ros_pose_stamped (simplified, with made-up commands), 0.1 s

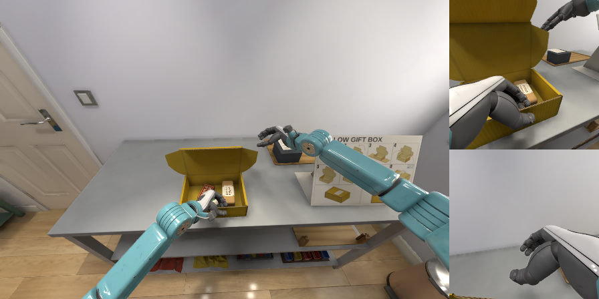R 645 -187 222, 29 74 -60, 94 -33 5, 44, tips 15 17 125, 21 76 125, 4 76 125. L 424 -16 71, 0 -62 -79, -100 0 0, 16, tips 15 -32 125, 21 -62 125, 5 -62 125. Base. Camera 129 -4 601, 77 -4 -64, -5 -100 0
right_pose: {position: {x: 0.6446, y: -0.1866, z: 0.2219}, orientation: {x: -0.723, y: -0.526, z: -0.378, w: 0.239}}
right_gripper: {position: 0.0438}
right_thumb: {thumb_x: 0.0150, thumb_y: 0.0175, thumb_z: 0.1246}
right_index: {index_x: 0.0209, index_y: 0.0763, index_z: 0.1252}
right_middle: {middle_x: 0.0042, middle_y: 0.0762, middle_z: 0.1252}
left_pose: {position: {x: 0.4240, y: -0.0157, z: 0.0709}, orientation: {x: 0.669, y: -0.668, z: 0.231, w: 0.230}}
left_gripper: {position: 0.0155}
left_thumb: {thumb_x: 0.0152, thumb_y: -0.0319, thumb_z: 0.1245}
left_index: {index_x: 0.0213, index_y: -0.0624, index_z: 0.1255}
left_middle: {middle_x: 0.0045, middle_y: -0.0624, middle_z: 0.1254}
base: {forward: 0.0000, left: 0.0000, turn_left: 0.000}

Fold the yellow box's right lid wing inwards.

right_pose: {position: {x: 0.6437, y: -0.1856, z: 0.2089}, orientation: {x: -0.722, y: -0.527, z: -0.381, w: 0.237}}
right_thumb: {thumb_x: 0.0148, thumb_y: 0.0174, thumb_z: 0.1247}
right_index: {index_x: 0.0212, index_y: 0.0759, index_z: 0.1253}
right_middle: {middle_x: 0.0037, middle_y: 0.0763, middle_z: 0.1253}
left_gripper: {position: 0.0071}
left_thumb: {thumb_x: 0.0152, thumb_y: -0.0356, thumb_z: 0.1245}
left_index: {index_x: 0.0213, index_y: -0.0574, index_z: 0.1255}
left_middle: {middle_x: 0.0045, middle_y: -0.0575, middle_z: 0.1254}
base: {forward: 0.0000, left: -0.0002, turn_left: 0.000}
